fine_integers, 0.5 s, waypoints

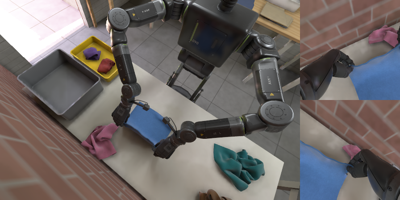R 589 -111 102, 0 5 -100, 100 1 0, 0, tips 16 46 122, 16 59 126, 3 52 125, -12 49 122, -27 51 109. L 588 103 103, 0 -30 -95, -100 0 0, 0, tips 17 -47 122, 24 -55 126, 4 -53 125, -13 -48 122, -27 -50 109. Base. Camera 721 93 892, -38 -20 -90, -59 80 7
58947,-11111,10249,-21868,-22008,-603,0,1641,4627,12211,1597,5851,12586,300,5203,12459,-1226,4941,12152,-2733,5110,10950,58798,10331,10323,20582,-20539,3140,0,1673,-4729,12156,2429,-5522,12590,382,-5324,12479,-1269,-4814,12164,-2736,-5022,10948,0,0,0

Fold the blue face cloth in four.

57573,-11471,11169,-22223,-22404,-1379,0,1937,7261,10741,1945,3709,11727,416,4502,12097,-1227,4935,12153,-2734,5105,10950,57400,10095,11187,20968,-21128,3549,0,1936,-7121,10729,1962,-3587,11675,504,-4536,12066,-1270,-4855,12166,-2744,-5062,10948,-8,-1,1
